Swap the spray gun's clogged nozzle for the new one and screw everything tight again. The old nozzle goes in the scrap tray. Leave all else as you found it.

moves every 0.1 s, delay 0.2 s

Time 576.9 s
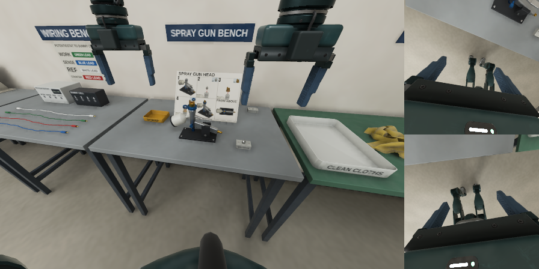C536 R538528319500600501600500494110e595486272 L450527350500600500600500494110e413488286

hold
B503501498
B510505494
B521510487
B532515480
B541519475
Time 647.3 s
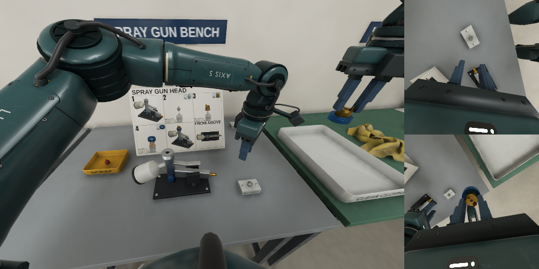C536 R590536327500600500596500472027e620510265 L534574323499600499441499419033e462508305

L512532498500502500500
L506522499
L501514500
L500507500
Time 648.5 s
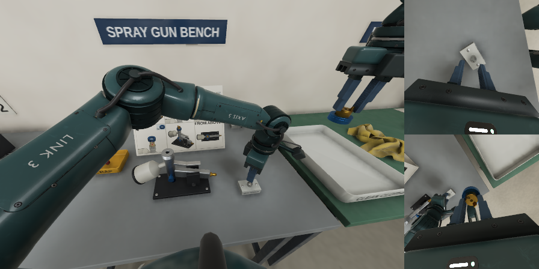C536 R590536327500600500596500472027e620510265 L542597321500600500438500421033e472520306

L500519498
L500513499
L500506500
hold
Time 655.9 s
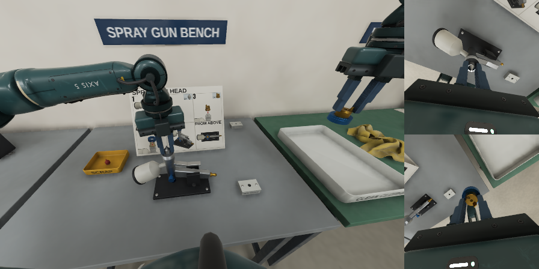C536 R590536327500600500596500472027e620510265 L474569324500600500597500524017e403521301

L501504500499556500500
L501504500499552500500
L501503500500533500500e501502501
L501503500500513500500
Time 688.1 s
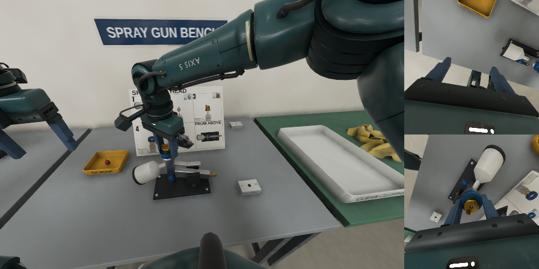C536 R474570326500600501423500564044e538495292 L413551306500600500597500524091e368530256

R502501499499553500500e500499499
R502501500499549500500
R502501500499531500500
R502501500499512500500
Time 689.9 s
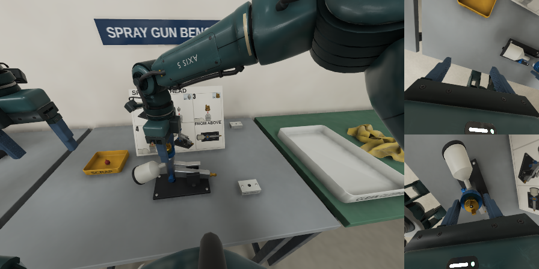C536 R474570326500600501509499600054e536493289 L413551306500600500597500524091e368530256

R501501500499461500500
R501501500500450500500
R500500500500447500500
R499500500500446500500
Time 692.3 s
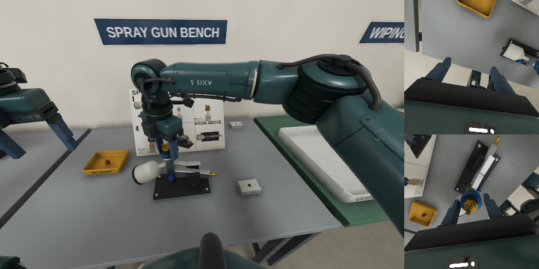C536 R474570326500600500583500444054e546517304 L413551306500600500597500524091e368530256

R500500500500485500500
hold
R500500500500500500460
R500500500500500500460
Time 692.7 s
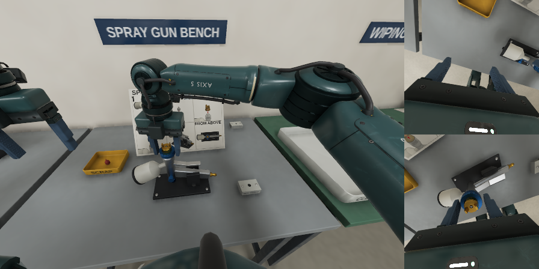C536 R474570326500600500600500492054e546519305 L413551306500600500597500524091e368530256

R500500500500500500460
R500500500500500500490
R500500500500502500490
R500500500500518500490
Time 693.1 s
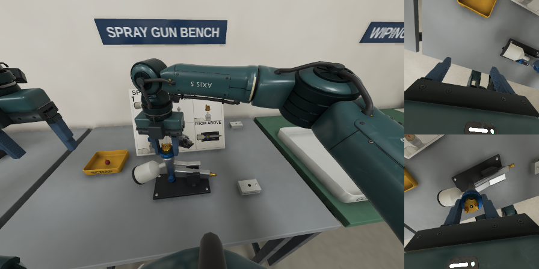C536 R474570326500600500600500492044e546519305 L413551306500600500597500524091e368530256

R501500500499539500500
R501500500499550500500
R501500500500553500500
R501500500499553499500e499489496
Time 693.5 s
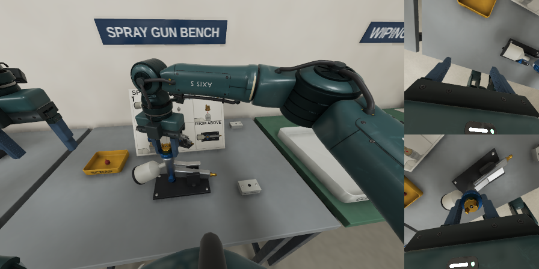C536 R474570326500600500594500465044e546518305 L413551306500600500597500524091e368530256

R501500499499553499500
R502500499499553499500
R502501499499554499500
R502501499499554499500
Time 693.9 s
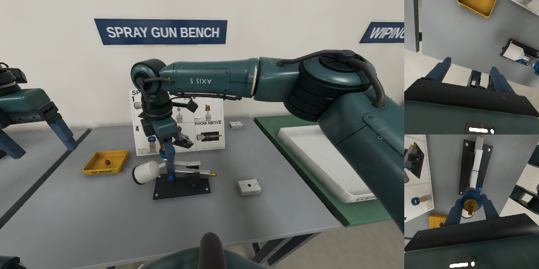C536 R474570326500600500542500409044e546514303 L413551306500600500597500524091e368530256

R502501499499553499500
R502501498499553499500
R502501498499554499500
R502501498499553500500
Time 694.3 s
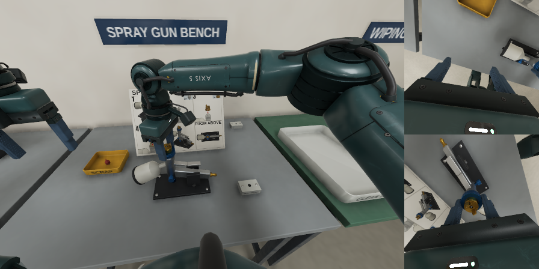C536 R474570326499600501466501406044e545511302 L413551306500600500597500524091e368530256

R502501498499553500500
R502501498498553500500e496487493
R502501498498553500500
R502501498499553500500
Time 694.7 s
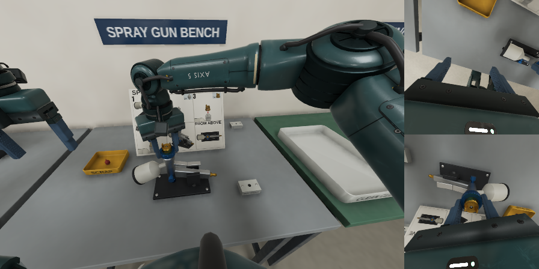C536 R474570326500600501409500458044e544507300 L413551306500600500597500524091e368530256

R502501498499554500500
R501501498499554500500
R501501498499553500500
R501501498499553500500
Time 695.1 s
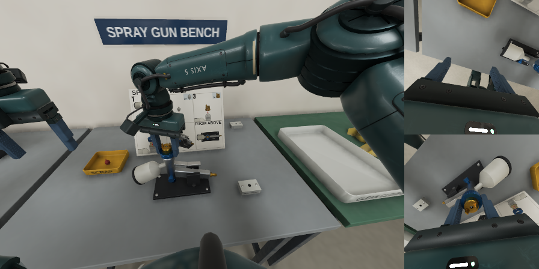C536 R474570326500600501406500534044e542501297 L413551306500600500597500524091e368530256

R501502498499553500500
R501502499499553500500
R501502499499552500500
R501502499499536500500
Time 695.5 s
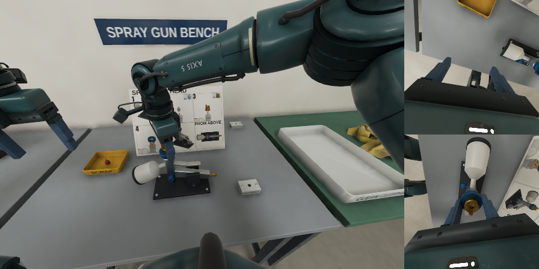C536 R474570326500600501458499591044e539497293 L413551306500600500597500524091e368530256

R501502499500515500500
hold
hold
R500500500500500500500
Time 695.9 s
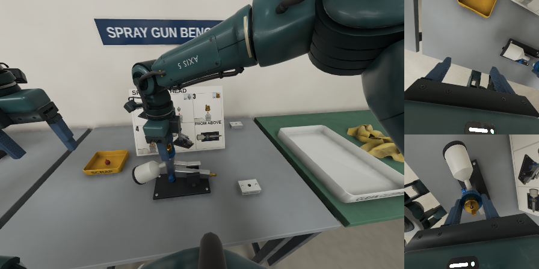C536 R474570326500600501508499600044e537494290 L413551306500600500597500524091e368530256

hold
hold
hold
R500500500500500500510
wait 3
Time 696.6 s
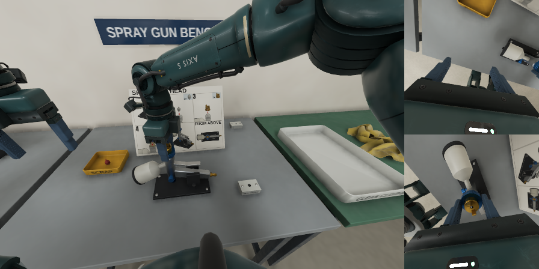C536 R474570326500600501509499600050e536494290 L413551306500600500597500524091e368530256

hold
R500500500500486500500
R500501499499464500500
R501502500499451500500
R500501500500448500500
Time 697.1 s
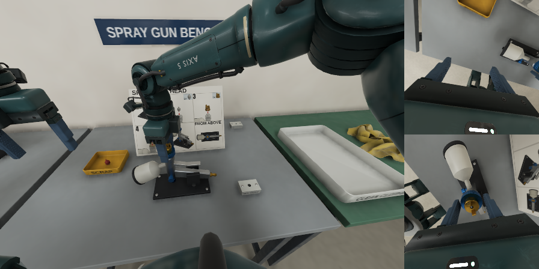C536 R474570326500600501501499600054e537494291 L413551306500600500597500524091e368530256

R500500500500447501500
R500500499500447501500
R500500500500447501500
R499500500500447500500
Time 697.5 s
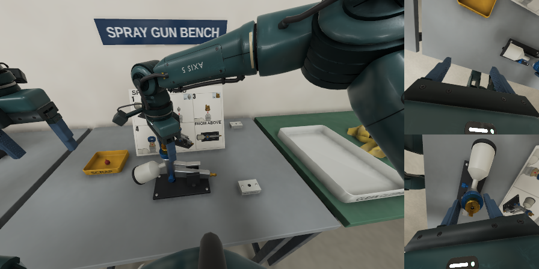C536 R474571326500600500432500574054e540499295 L413551306500600500597500524091e368530256

R499500500500447500500
R500500500500447501500
R500500500500447501500e505507504
R500500500501447501500
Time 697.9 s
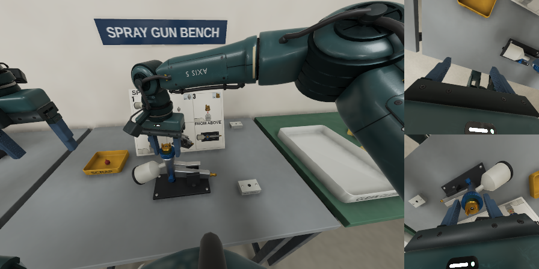C536 R474571326500600500400500505054e543505299 L413551306500600500597500524091e368530256

R499500499501447500500
R500500500500447500500
R500500501500447500500
R500500500500447501500
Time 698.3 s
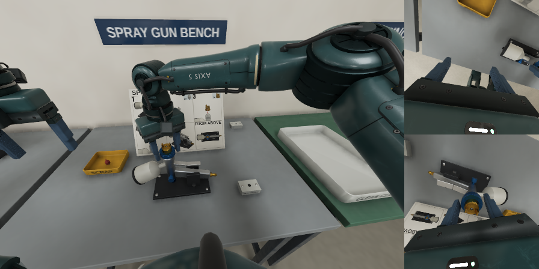C536 R474571325500600500426500432054e545508301 L413551306500600500597500524091e368530256

R500500500500447501500
R500499500500447500500
R500500500500447500500
R499500499500447500500e499506502
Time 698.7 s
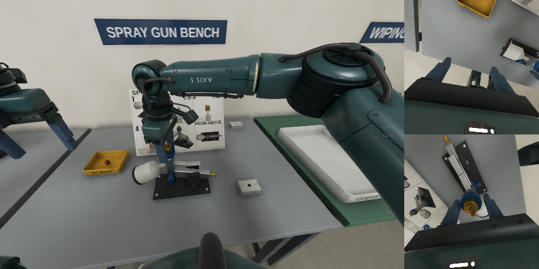C536 R474571326499600500496500400054e546513303 L413551306500600500597500524091e368530256

R500500500500448500500
R499500500500447501500
R500500500500447501500
R500500500501447500500
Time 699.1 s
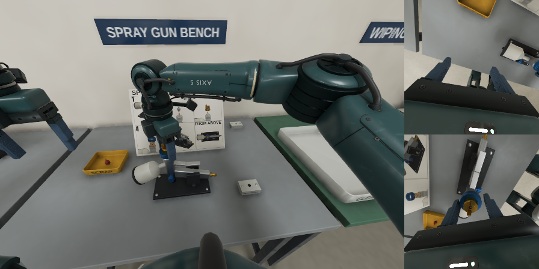C536 R474570326500600500567500426054e546516304 L413551306500600500597500524091e368530256

R500500500500461500500
R500500499500482500500
R500500500
R500500500500500500460
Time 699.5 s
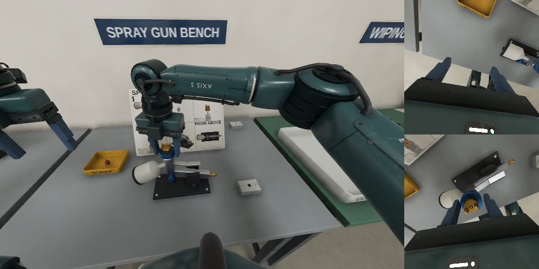C536 R474571326500600500599500488054e546520305 L413551306500600500597500524091e368530256

R500500500500500500460
R500500500500500500460
R500500500500500500460
R500500500500500500490
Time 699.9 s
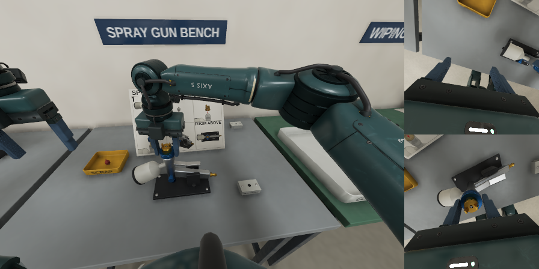C536 R474571325500600500600500492044e546520305 L413551306500600500597500524091e368530256

R500500500500514500490
R500500500500535499490
R500500500500549499500e499491497
R501500500500553500500
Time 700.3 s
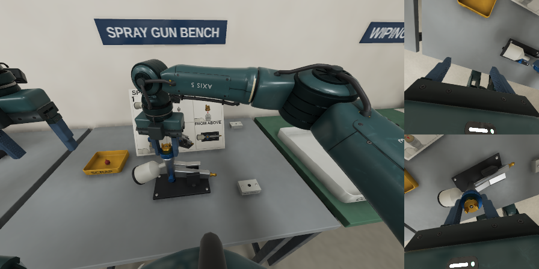C536 R474571325500600500599500485044e546520305 L413551306500600500597500524091e368530256

R501501500499553499500
R501501500499553499500
R502501500499553499500
R502501499499553499500
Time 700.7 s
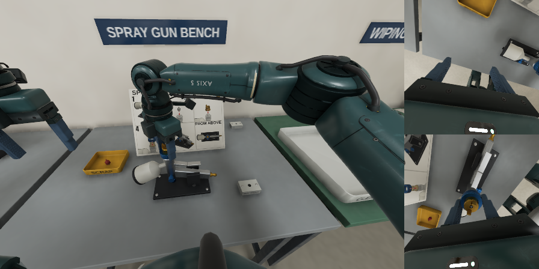C536 R474571326499600500562501421044e546516304 L413551306500600500597500524091e368530256

R502501499499553499500e499488495
R502501499499553499500
R502501498499553499500
R502501498499553499500
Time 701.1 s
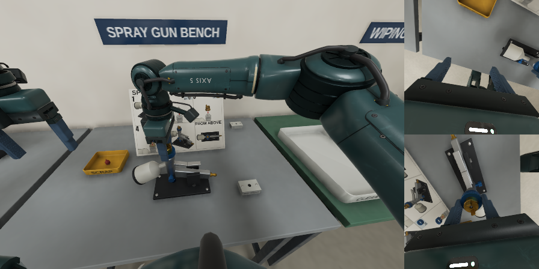C536 R474571326499600501489501401044e545512303 L413551306500600500597500524091e368530256

R502501498499553500500
R502501497498553500500
R502501497498553500500
R502501497498553500500
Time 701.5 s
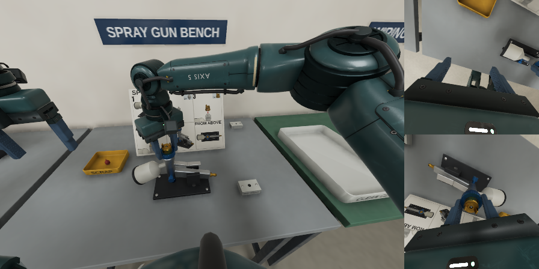C536 R474570326500600502422501438044e544508301 L413551306500600500597500524091e368530256

R502501497498553500500
R501501497498553500500
R501501497499553500500
R501502497499553500500
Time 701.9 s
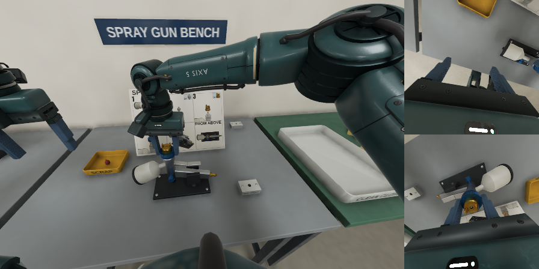C536 R474570326500600501401500512044e543504298 L413551306500600500597500524091e368530256

R501502497499553500500e493488491
R500502498499553500500
R500502498499553500500
R500502498499553500500
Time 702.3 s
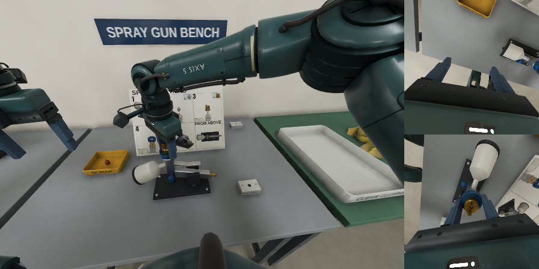C536 R474570326501600501438500578044e540499295 L413551306500600500597500524091e368530256

R500502499500539500500
R500502499500518500500
hold
hold
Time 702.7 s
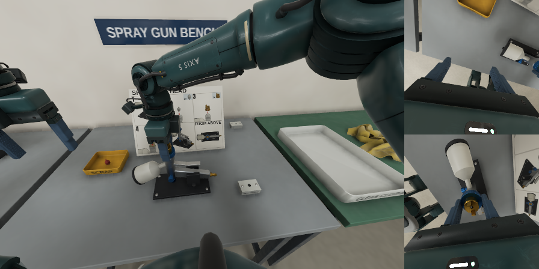C536 R474570326500600500504500600044e537495291 L413551306500600500597500524091e368530256

R500500500500500500500
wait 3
R500500500500500500510
hold
hold
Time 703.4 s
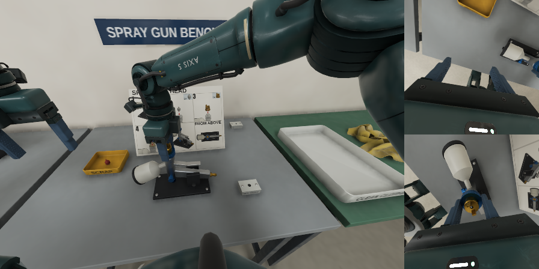C536 R474570326500600500509500600044e537494291 L413551306500600500597500524091e368530256

hold
R500500500500497500500
R500501500500480500500
R500501499500461501500
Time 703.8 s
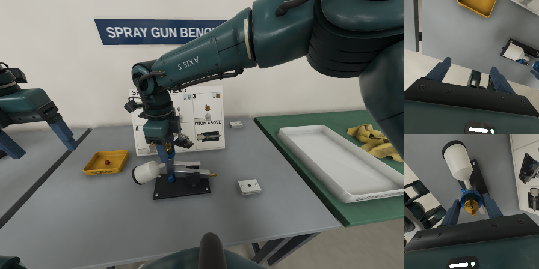C536 R474570326500600500509500600054e537494291 L413551306500600500597500524091e368530256

R500501499499451501500
R500500500500449500500
R499500501500449500500
R499500500500449500500
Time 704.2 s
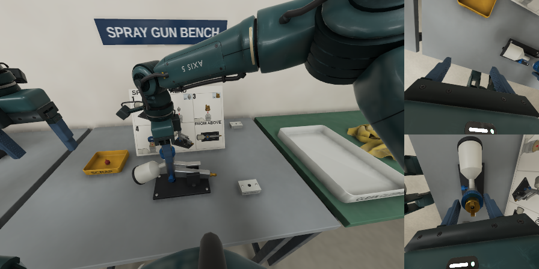C536 R474571325500600500462500592054e540498294 L413551306500600500597500524091e368530256

R500500500500448501500
R500500499500448501500
R500500500500449500500
R499500500500449500500
